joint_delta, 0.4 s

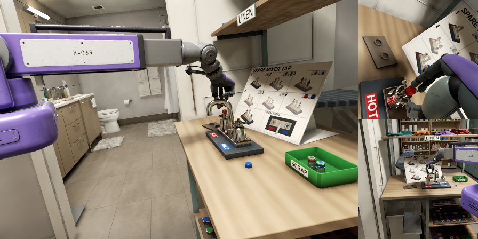R joints 4 86 102 20 -54 -34, 726 12 147, 0 0 -100, 92 38 0, 26, tips 15 27 122, 24 68 123, 7 68 123, -9 31 78, -18 32 70. Torso joints 692. Base. Camera 180 -666 304, 45 87 -22, 87 -48 -13

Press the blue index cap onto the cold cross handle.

R518561492498436504507t500497500i500504500m500504500r500499499l500500500
